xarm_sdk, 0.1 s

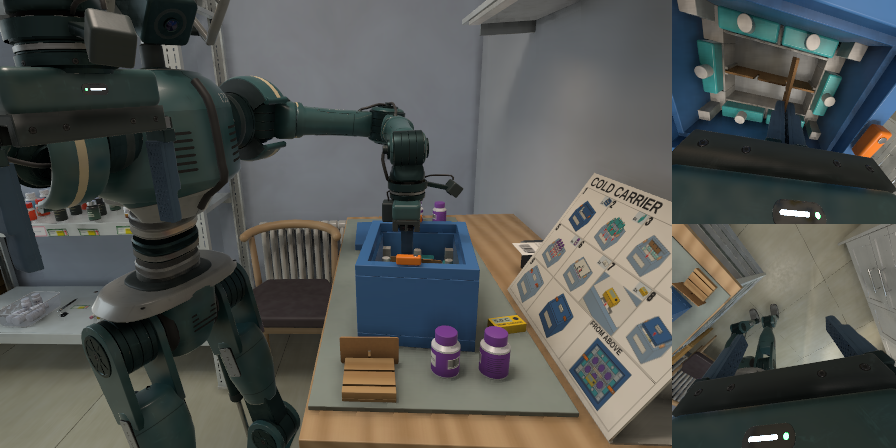R 354 -325 350, 0 0 -100, 0 -100 0, 110. L 427 179 138, 0 0 -100, 31 -95 0, 2. Base. Camera 676 -506 445, -48 82 -31, 87 49 -5
right.set_servo_cartesian([353.8, -325.0, 349.6, -180.0, 0.1, 0.1])
right.set_gripper_position(850)
left.set_servo_cartesian([426.8, 178.8, 137.9, -179.9, 0.0, 18.0])
left.set_gripper_position(14)
base.move(0.0, 0.0, 0.0)

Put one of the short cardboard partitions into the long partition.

right.set_servo_cartesian([353.8, -325.1, 349.6, -180.0, 0.1, 0.1])
left.set_servo_cartesian([429.7, 178.1, 133.9, -179.7, -0.7, 17.8])
left.set_gripper_position(0)
base.move(-0.2, 0.1, 0.0)
